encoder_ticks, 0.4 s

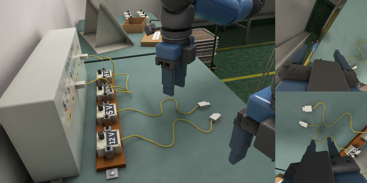R joints -11 4 106 0 -110 -99, 448 -142 79, 0 0 -100, 94 34 0, 42. L joints -8 15 95 0 -111 8, 517 155 102, 0 0 -100, 0 -100 0, 94. Torso joints 805. Base. Camera 742 222 365, -38 -75 -54, -87 49 -7
1919,2095,3249,2048,801,926,42,1957,2220,3133,2048,790,2139,94,805,0,0,2048

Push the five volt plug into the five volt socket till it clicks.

1853,2016,3299,2056,819,492,42,1957,2221,3133,2048,791,2139,94,805,0,0,2048
